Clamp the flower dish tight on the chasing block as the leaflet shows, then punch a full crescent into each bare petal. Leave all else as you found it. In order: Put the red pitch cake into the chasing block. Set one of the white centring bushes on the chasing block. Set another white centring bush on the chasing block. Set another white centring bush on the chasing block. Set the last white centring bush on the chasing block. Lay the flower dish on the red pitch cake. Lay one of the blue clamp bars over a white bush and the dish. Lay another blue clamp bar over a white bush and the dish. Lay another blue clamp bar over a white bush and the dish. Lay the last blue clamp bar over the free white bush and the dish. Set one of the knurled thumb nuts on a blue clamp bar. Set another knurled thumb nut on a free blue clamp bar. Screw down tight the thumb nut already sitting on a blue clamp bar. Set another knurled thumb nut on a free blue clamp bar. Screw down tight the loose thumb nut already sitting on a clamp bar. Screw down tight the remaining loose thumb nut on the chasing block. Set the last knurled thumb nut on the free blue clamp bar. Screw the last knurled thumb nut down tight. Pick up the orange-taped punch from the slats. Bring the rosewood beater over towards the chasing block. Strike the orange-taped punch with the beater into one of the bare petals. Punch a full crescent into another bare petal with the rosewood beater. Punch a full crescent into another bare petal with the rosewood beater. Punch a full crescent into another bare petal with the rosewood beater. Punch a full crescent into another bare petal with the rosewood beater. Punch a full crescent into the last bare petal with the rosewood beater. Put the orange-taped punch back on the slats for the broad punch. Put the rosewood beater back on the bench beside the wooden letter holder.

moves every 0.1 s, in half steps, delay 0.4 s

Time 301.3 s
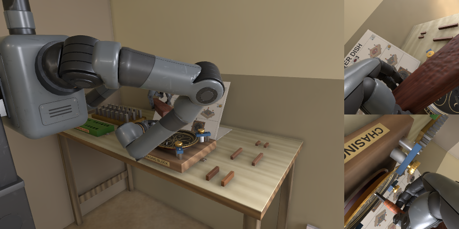C517 R488584477589513544455513588006t517537623i525562624m506559624r486543556e518524396 L483560504504600505405505470047t516486623i526421625m506422625r486457556e383563496

L495446504490502495500
L498358507475502488500
L499376504477500489500
L503536497508498504500
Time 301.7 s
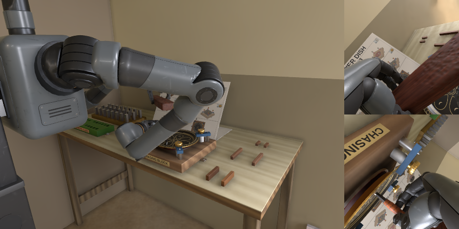C517 R488584477589513544455513588006t517537623i525562624m506559624r486543556e518524396 L483564504502600507405505470047t516485623i526421625m506422625r486457556e382564495

L506682492536500517500
L499614496520500510500t506456486i499522496
L495446504489500493500
L498358507474500486500e544464523
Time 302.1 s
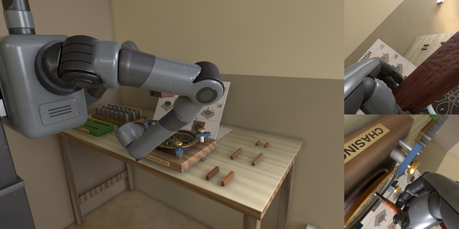C517 R488584477589513544455513588006t517537623i525562624m506559624r486543556e518524396 L483546504508600496405507470047t516486623i526421625m506422625r486457556e388560497

L497376503475502490500
L501538497506500504500
L507684491536500517500
L501614496521500512500
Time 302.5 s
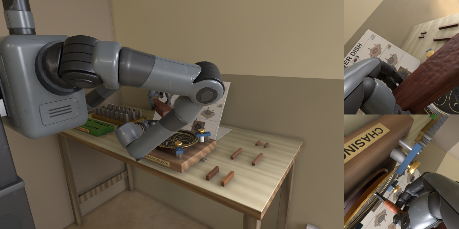C517 R488584477589513544455513588006t517537623i525562624m506559624r486543556e518524396 L483560505504600505405505470047t516485624i526421625m506422625r486457556e383564495

L497446503490500495500
L496356508474500486500
L498376505477500489500
L504538499508500504500
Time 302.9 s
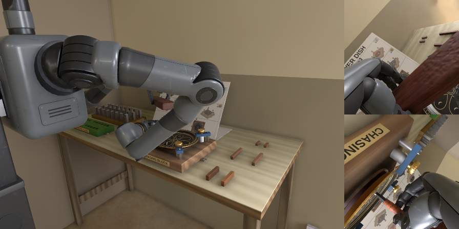C517 R488584477589513544455513588006t517537623i525562624m506559624r486543556e518524396 L483564504502600507405504470047t516486624i526421625m506422625r486457556e382564495

L507684491536500517500
L500612494520500510500
L494448502490502495500
L496356508474500486500
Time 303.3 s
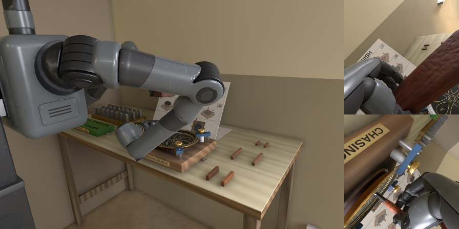C517 R488584477589513544455513588006t517537623i525562624m506559624r486543556e518524396 L482546504508600496405507470047t517486624i526421625m506422625r486457556e388559498

R499502498 L499356504472500487500
R501484497e503486501 L513408500481500494500
R508464497500502500500e508472493 L527464493
R531466491500508500500e509472478 L532492489498500501500e517476513
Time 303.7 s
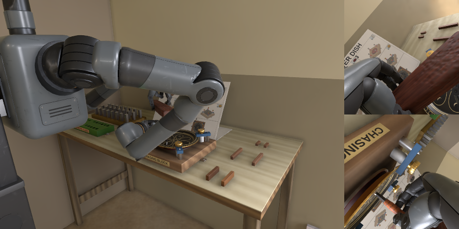C517 R488584477589513544455513588006t517537623i525562624m506559624r486543556e518524396 L483561504504600505405505470047t517486624i526421625m506422625r486457556e383563496

R551484482500514500500e508476470 L531494487499500503500e508470523
R547504483500512500500 L530496488e514474516
R532518489499508498500 L528496488498500501500
R515524495 L517496494
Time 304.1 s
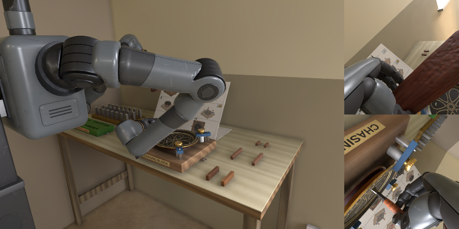C517 R488581477589513544455513588006t518537623i525562624m506558624r486543556e519521396 L486540504509599491405506470047t517485624i526421625m506422625r486457556e393557498

R504522499502502499500
R497518499
R497514499500500500500
R497510499
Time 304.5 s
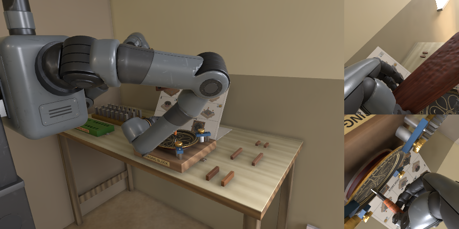C517 R498581474592513536462513592006t518537623i525562624m506558624r486543556e520518391 L492540501508599490405504470047t517485624i526421625m506422625r486457556e396551501

hold
hold
hold
hold
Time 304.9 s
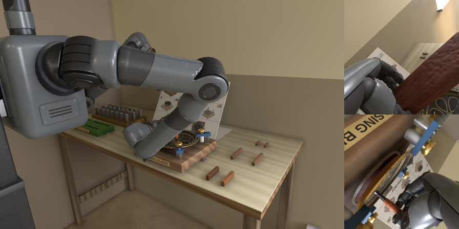C517 R498584474593512536463513592006t518537623i525562624m506558624r486543556e520521392 L493540501508599490405505470047t517485624i526421625m506422625r486457556e397551501

R501506502492500503500 L499496498506502494500
R502504506489498504500 L501516496518502490500
L502624493537500498500
Rt506535481 L502712489548500509500
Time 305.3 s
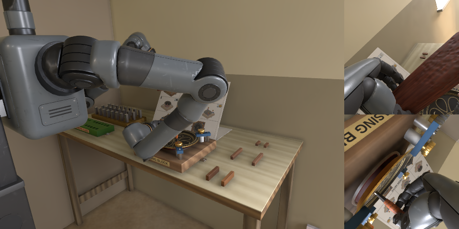C517 R498584474593512536463512592006t517537623i525562624m506558624r486543556e520521392 L493540501508599490405505470047t517485624i526421625m506422625r486457556e396551501

L499612492522502507500
R502504499 L499442503488502496500
L499352509471500491500t504457486i498523495m500522493
L498374505475500494500
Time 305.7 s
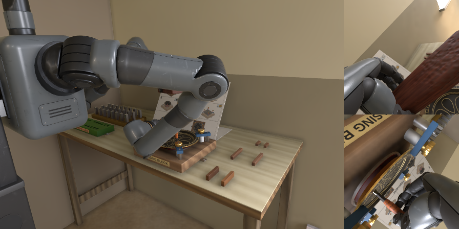C517 R498584475592515536462516591006t517537623i525562624m506558624r486543556e520520392 L493550501512599505405512472047t517485624i526421625m506422625r486457556e391556500

L501536497508500504500
L505680490537500510500
L500610494521500505500
L497444503488500496500e510484511
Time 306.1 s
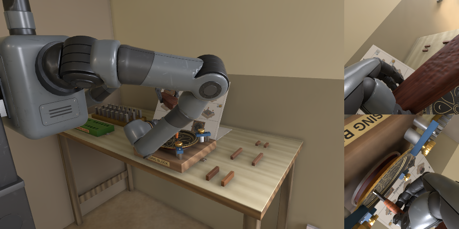C517 R498584475592515536462516591006t517537623i525562624m506558624r486543556e520519391 L493551501512599505405513472047t517486624i526421625m506422625r486457556e390557499

L496356508471500491500
L498374505475500494500
L501538497508500504500
L505682490537500510500
